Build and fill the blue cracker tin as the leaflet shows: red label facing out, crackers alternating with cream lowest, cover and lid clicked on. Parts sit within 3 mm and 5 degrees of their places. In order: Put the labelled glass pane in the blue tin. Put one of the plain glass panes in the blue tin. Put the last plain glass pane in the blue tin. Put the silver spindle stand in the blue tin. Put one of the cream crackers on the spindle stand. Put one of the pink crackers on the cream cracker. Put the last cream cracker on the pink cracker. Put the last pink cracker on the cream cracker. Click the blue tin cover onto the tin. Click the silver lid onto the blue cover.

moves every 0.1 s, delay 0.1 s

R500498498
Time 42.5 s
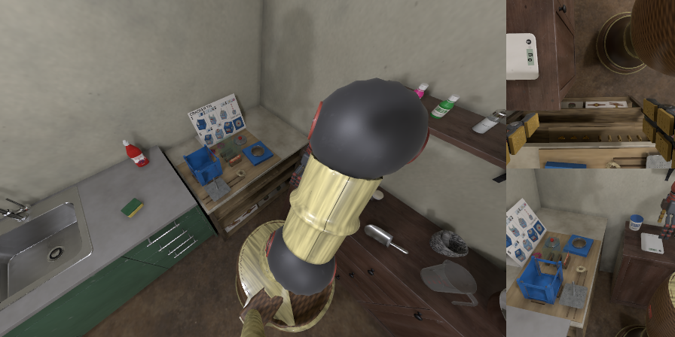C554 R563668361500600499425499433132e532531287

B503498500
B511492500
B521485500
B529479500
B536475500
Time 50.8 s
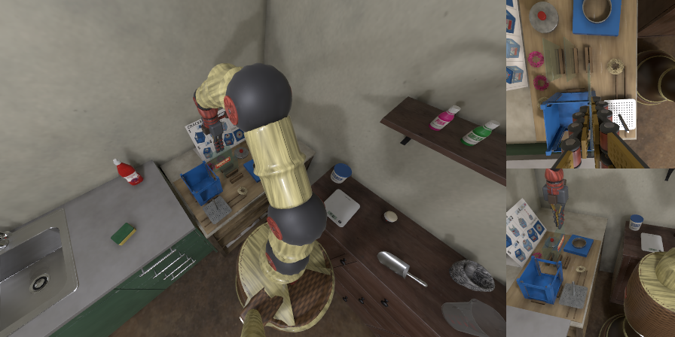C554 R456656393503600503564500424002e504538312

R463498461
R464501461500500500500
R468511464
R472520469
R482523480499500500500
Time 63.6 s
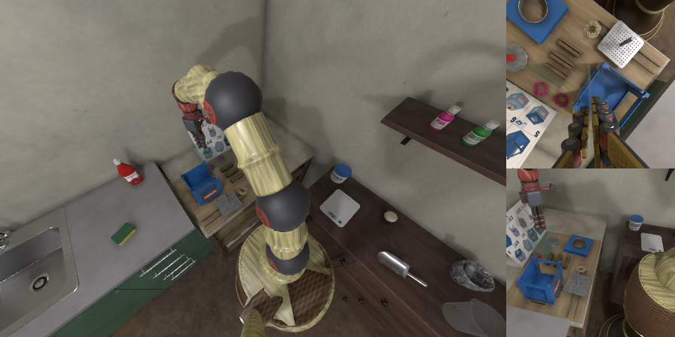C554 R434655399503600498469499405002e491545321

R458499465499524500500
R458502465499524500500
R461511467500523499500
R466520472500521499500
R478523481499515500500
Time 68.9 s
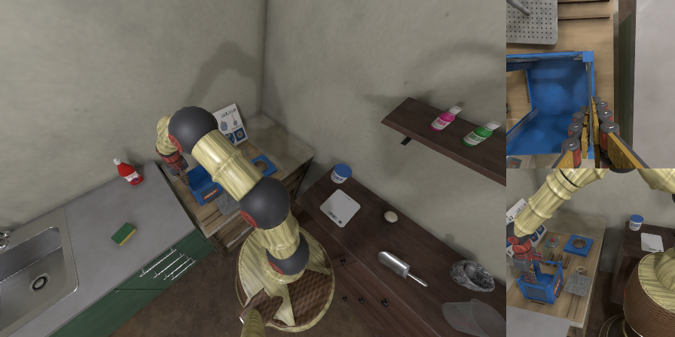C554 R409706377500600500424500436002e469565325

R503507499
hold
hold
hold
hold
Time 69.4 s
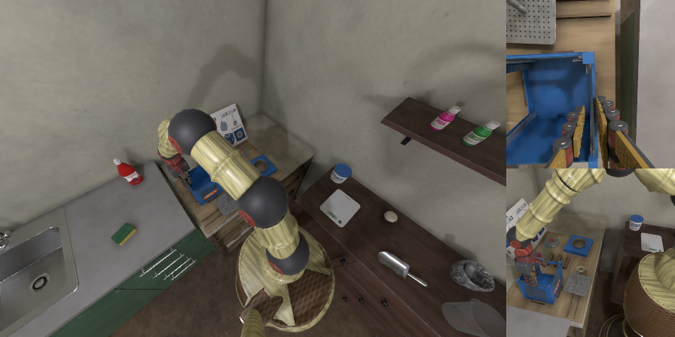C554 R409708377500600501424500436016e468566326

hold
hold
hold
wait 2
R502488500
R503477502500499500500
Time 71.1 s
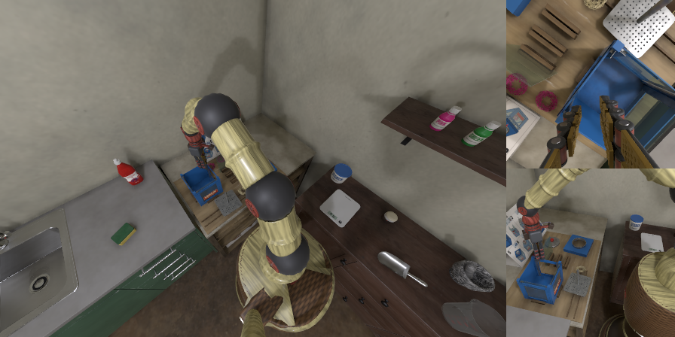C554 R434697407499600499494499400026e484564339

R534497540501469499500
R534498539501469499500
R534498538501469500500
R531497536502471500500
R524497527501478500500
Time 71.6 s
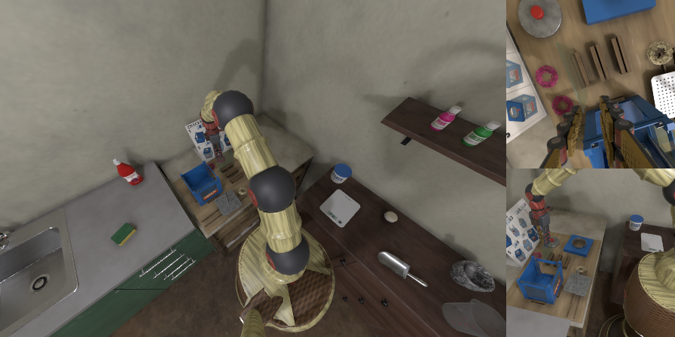C554 R452697428499600499549500413026e492569349

R516498517501485499500
R508498508
R502498501501498500500
hold
hold
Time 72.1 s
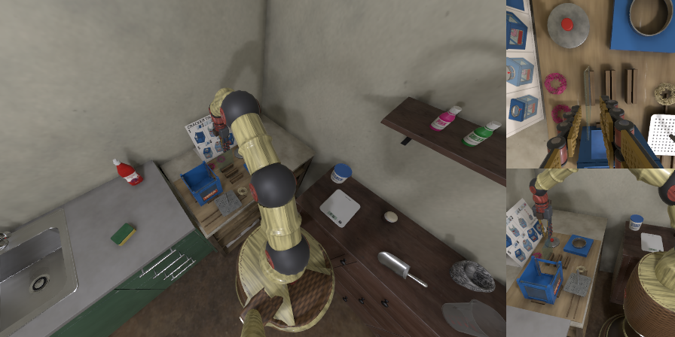C554 R458697435500600500565500424026e494571352

hold
hold
R499498498
R498498497
hold
hold
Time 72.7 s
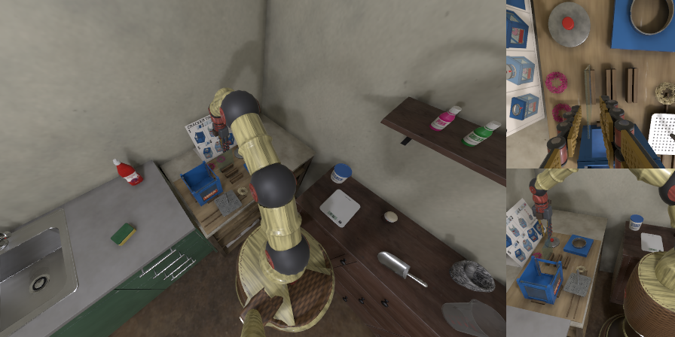C554 R457697434500600500564500423026e493571352

hold
R498506498500500500494
R497514497500500499500
R496521497
R496521498
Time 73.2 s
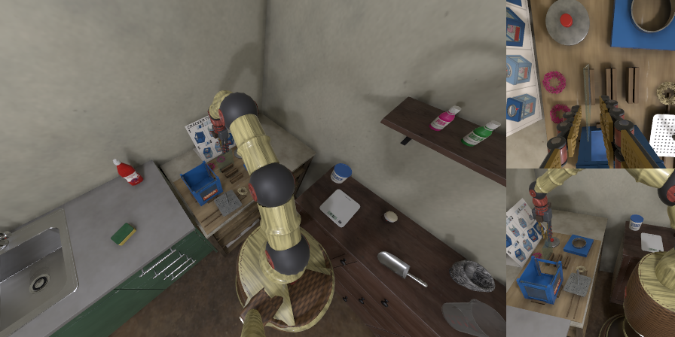C554 R456702434501600500564499423022e492574353

R499519498
R500514498
R501506498
R501501498
hold
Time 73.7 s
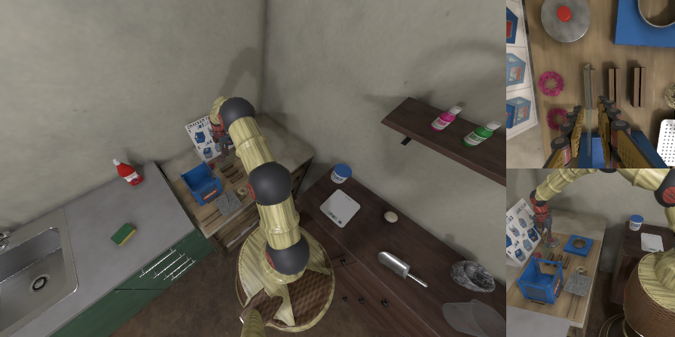C554 R456709434501600500564500423020e491577355

R500499498500500500480
hold
hold
hold
hold
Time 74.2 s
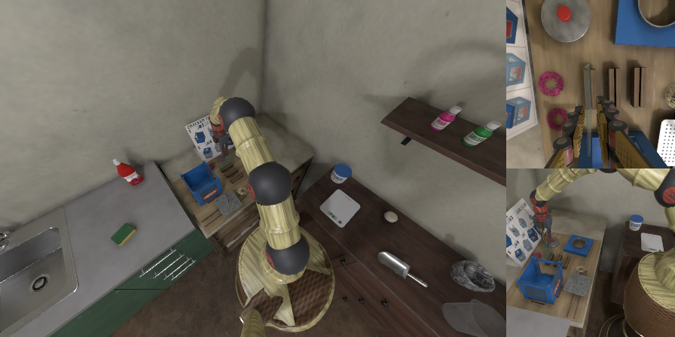C554 R456710434501600500564499423009e491578355

hold
hold
hold
hold
hold
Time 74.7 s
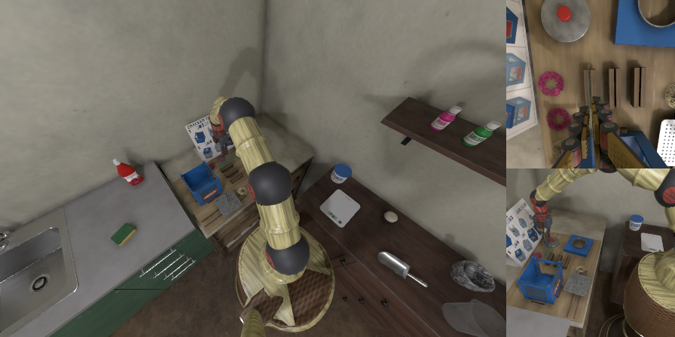C554 R456710434501600500564500423002e491578355

R500485499
R500471498500501500500
R499454496500506500500
R497446492500513500500
R495443490500523500500
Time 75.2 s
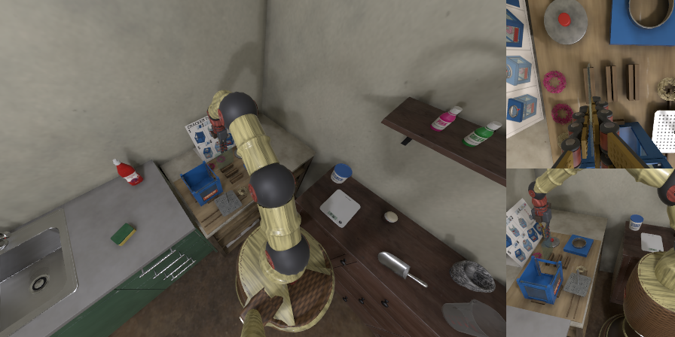C554 R455694432500600500557500418002e493568349

R493448487499530499500
R492452486498534499500
R491453486499535499500
R492454485499536499500
R492457483499535499500
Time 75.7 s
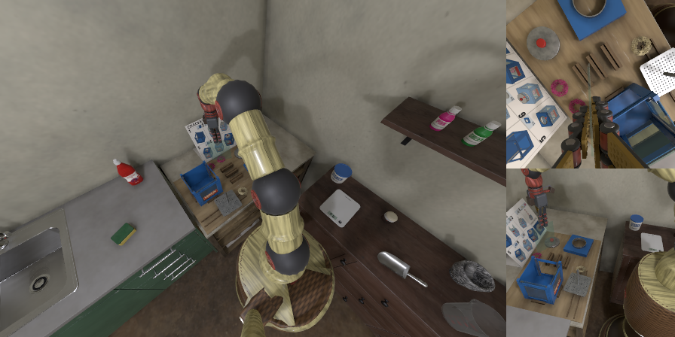C554 R451669426502600499499499400002e494557339

R490467480499532499500
R487480476499529499500
R485492474499526499500
R484498473500524499500
R483504468499526499500
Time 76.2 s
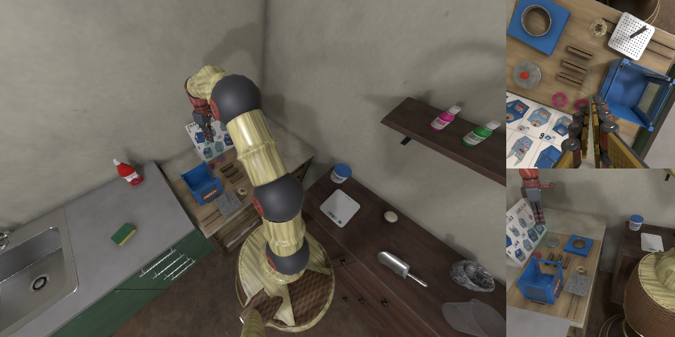C554 R444660414503600498449499414002e493551332

R482508466499529499500
R486513473500523499500
R492514485500513500500
R498510494499506500500
hold
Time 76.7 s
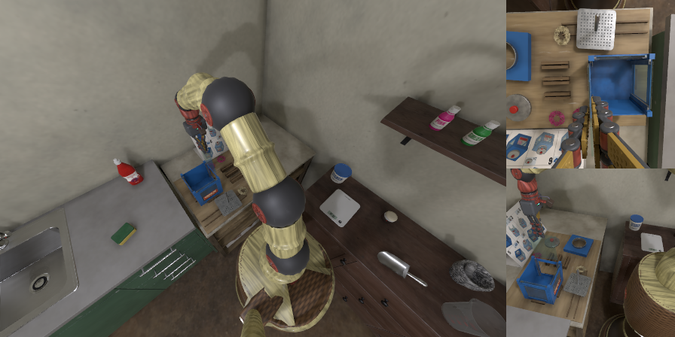C554 R438666404504600496423501436002e490551328

hold
hold
hold
hold
hold
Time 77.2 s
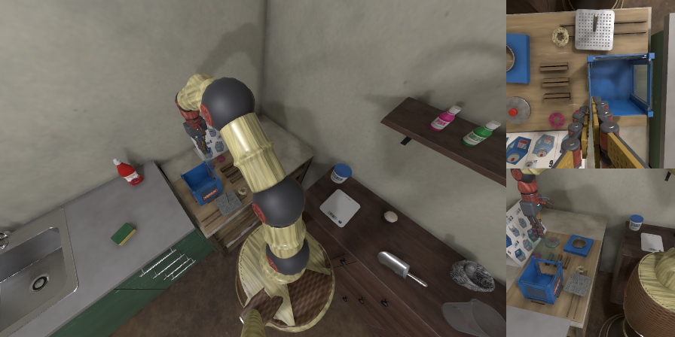C554 R438666404504600496423500436002e490551328

R502498500
hold
hold
hold
R501499498
R500501498
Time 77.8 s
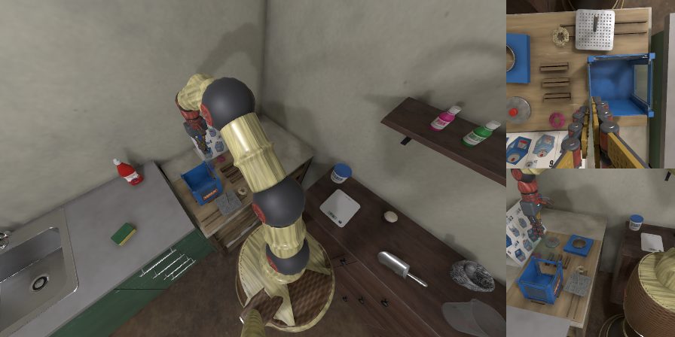C554 R438667404504600496423500436002e490550328

R500502498
R501502498
R500501498
R499499498
R499499498
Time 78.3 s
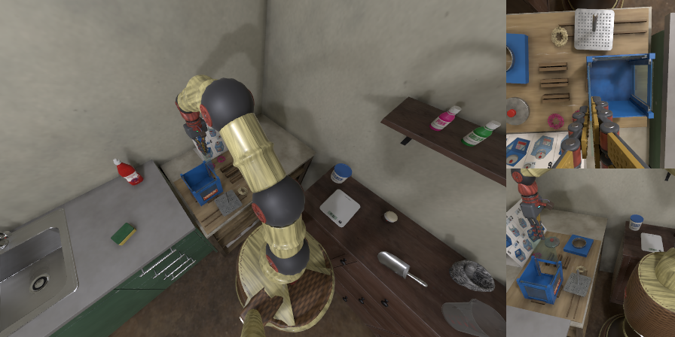C554 R437668403504600496423500436002e490551328

R500501499
R500502500
R500500502
R499499503
hold
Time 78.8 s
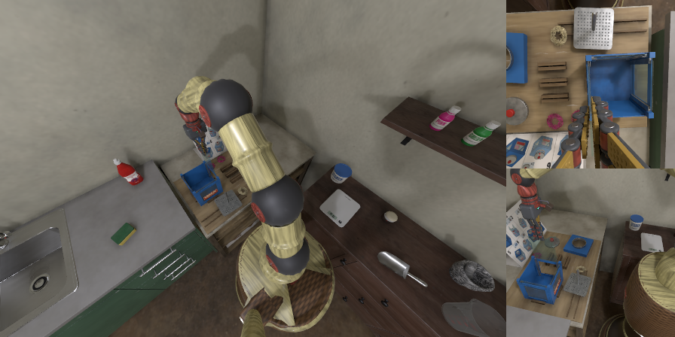C554 R437670404504600496423500436002e489552329

R500500500
R501501500
R502503500501500501500
R502503499
R501502499
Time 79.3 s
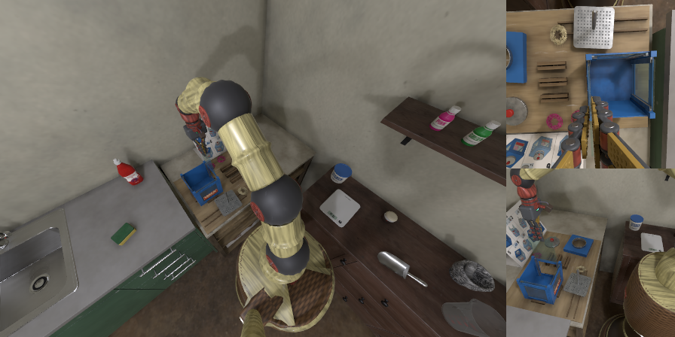C554 R437671404504600496423500436002e488553330

hold
hold
hold
R504508497502500502500
R506520495504499503500
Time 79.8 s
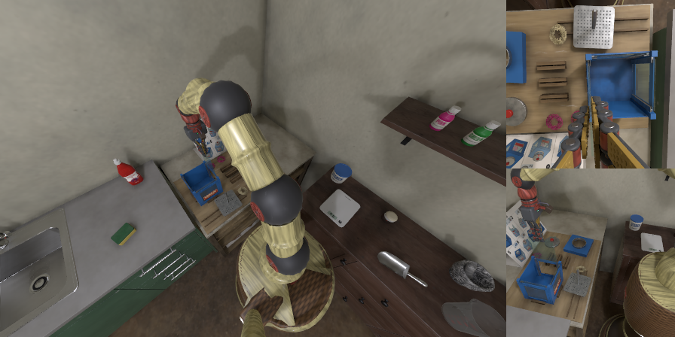C554 R437673403503600496423500436002e489553330

R507532495504499503500
R505537496502500502500
R503545498501500501500
R502547499
R501542499
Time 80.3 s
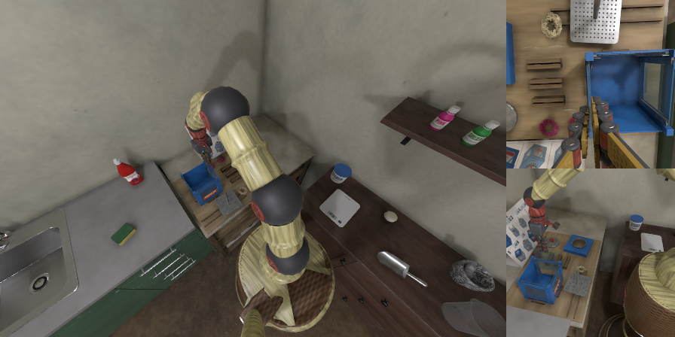C554 R439696402500600501424500435002e486559334

R502534499
R502524499
R502515499500500500510
R501506499500500500500
R501501499
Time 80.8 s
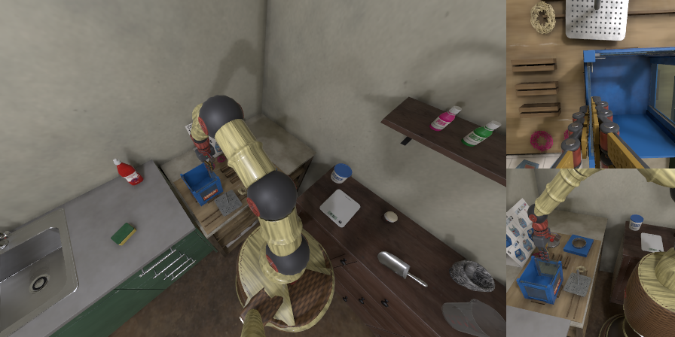C554 R439708402500600500424500435002e483566338

hold
hold
hold
R501498500
hold
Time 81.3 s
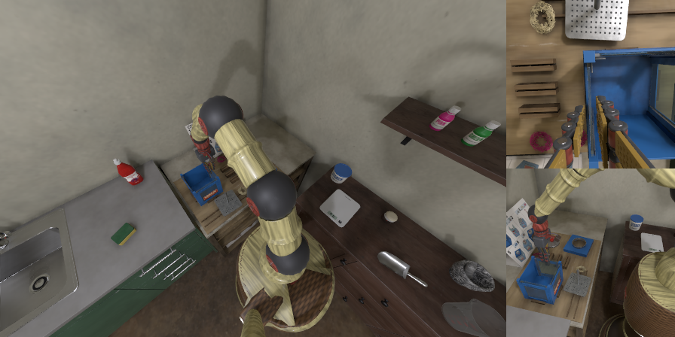C554 R439708402500600501424500435016e483566338

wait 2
R501487499
R503476497
R508472489500500500500
R516478477498500499524
R523486466497500498500
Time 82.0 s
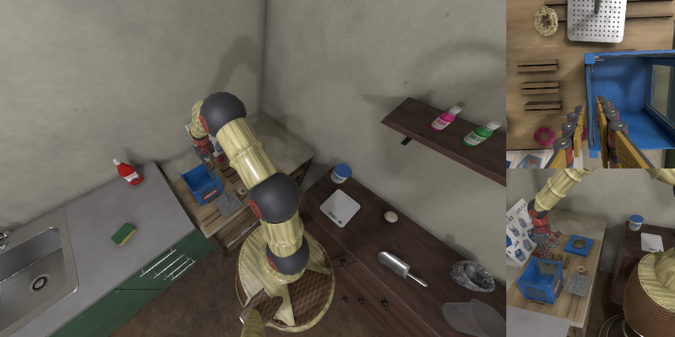C554 R441700399500600500424500435016e487559332

R528494459497500497500
R530498455497500497500
R531497454497500497500
R531496455497500498500
R530497457496500498500
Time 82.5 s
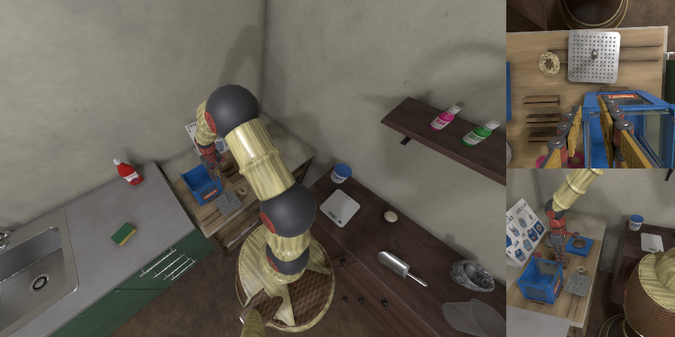C554 R455697377504600496424501435034e495549320

R524498465497500498500
R516499476498500498500
R508499488
hold
R502498499499500499500
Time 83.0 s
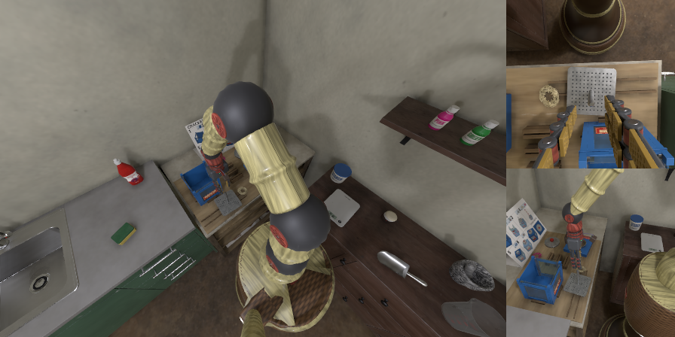C554 R464697364506600493424500435040e498546315

R502498499
hold
R501500500500500501490
R501508500502500502500
R502519499504500504500
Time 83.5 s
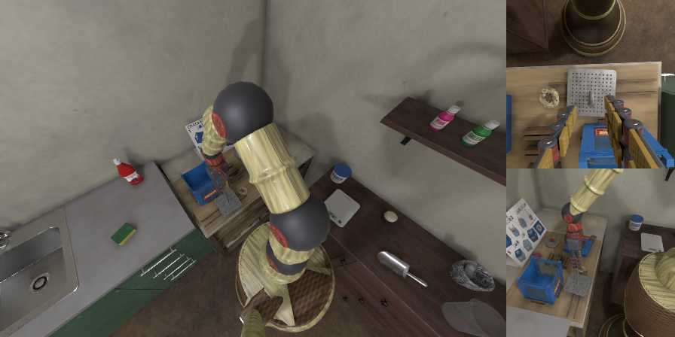C554 R464697364506600493424500435040e498546316

R502528499505500505500
R502533499505500505500
R501533500
R501530499
R501521500
